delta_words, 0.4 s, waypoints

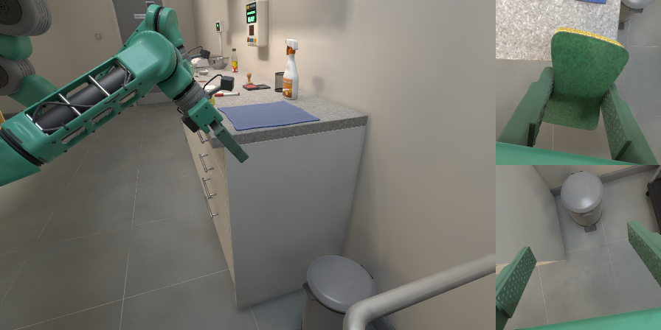R -39 235 557, 55 82 18, 31 0 -95, 104. L -165 197 841, 30 95 9, 11 6 -99, 49. Base. Camera 1209, -1 46 89, 100 3 0

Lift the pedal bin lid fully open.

R right 0 L right 0 tipaway 0 close 2 B521488500
